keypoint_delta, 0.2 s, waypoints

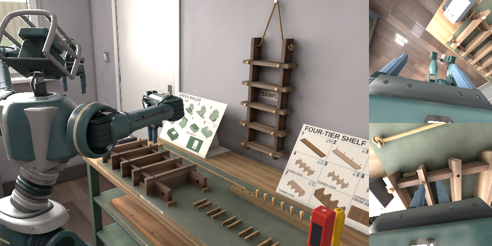R -151 520 1484, 1 100 1, 61 0 -79, 28. L -526 287 1535, 0 100 0, 88 0 -48, 110. Base. Camera 643, 0 28 96, 100 0 0

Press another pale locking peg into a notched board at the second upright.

R533500467499500500499500500 L500500500 B500500500
